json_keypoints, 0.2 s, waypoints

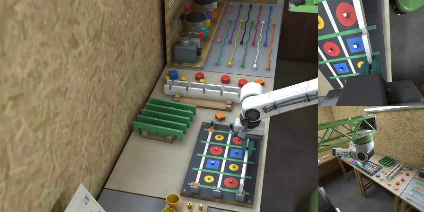R 538 372 66, 0 4 -100, -100 -2 0, 9. Base. Camera 474 1520 1081, 25 -77 -59, -96 -28 -4
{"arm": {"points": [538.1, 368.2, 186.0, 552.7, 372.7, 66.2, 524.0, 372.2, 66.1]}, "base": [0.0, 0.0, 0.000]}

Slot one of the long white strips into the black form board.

{"arm": {"points": [538.2, 371.8, 176.8, 548.4, 373.1, 56.8, 528.4, 372.8, 56.8]}, "base": [0.0, -0.1, 0.000]}
